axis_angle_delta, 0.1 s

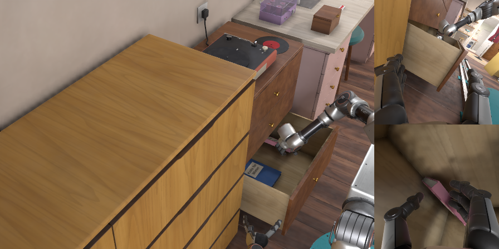R 563 -562 106, 6 -50 -86, 54 74 -40, 53, tips 0 -36 145, 23 35 147, 0 34 146, -23 32 145. L 433 60 207, 25 -97 -7, -91 -25 33, 126, tips 0 76 145, 23 -74 147, 0 -74 147, -23 -74 147. Base. Camera 46 1255 1796, 42 -64 -65, -84 -55 0

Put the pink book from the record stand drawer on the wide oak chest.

right position: -0.5 -1.5 0.7; rotation: -0.94 -0.32 0.12 4.2; gripper: 5.3; thumb: 0.0 -0.1 0.0; index: 0.0 0.0 0.0; middle: 0.0 0.0 0.0; ring: 0.0 -2.1 -0.4
left position: 0.0 0.0 0.0; rotation: 0.83 0.55 0.04 0.1
base: 0.0 0.0 0.0
